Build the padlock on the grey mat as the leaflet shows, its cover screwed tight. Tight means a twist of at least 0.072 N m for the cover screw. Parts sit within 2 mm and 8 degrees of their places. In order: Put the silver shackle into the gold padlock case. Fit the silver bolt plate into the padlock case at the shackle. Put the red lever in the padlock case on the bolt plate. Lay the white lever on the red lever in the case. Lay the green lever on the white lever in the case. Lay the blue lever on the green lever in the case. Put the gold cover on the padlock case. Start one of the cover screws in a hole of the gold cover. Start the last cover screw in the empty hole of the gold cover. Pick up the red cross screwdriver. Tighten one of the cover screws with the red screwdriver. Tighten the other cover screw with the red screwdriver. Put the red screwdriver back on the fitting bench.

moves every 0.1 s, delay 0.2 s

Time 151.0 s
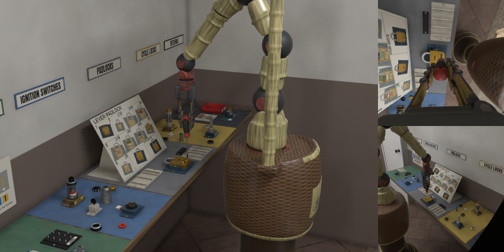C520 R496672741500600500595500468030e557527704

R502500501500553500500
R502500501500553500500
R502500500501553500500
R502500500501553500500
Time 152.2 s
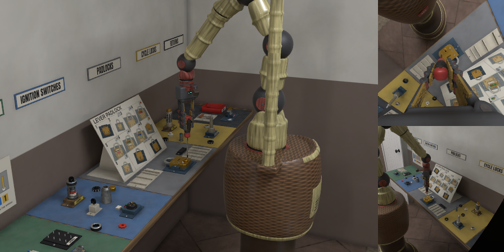C520 R497672741500600500410500456030e558527703

R502500499500553500500
R502500499501553500500
R501500499501553500500
R501500499501553500500
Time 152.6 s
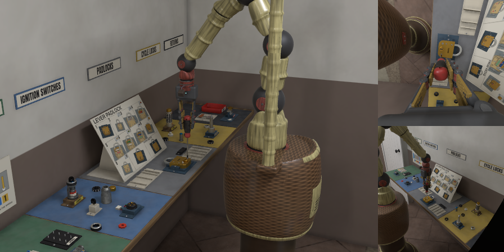C520 R497672741500600500406500533030e558527703

R501500499500553500500
R501500500500553500500
R501500500500551500500
R501500500501543500500
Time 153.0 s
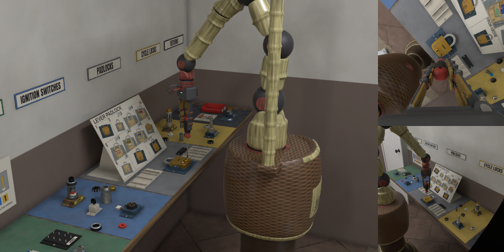C520 R497672740500600500457500590030e558527703

R501500499501531500500
R501498500500506500500
R502496500500481500500
R502496500500462500500
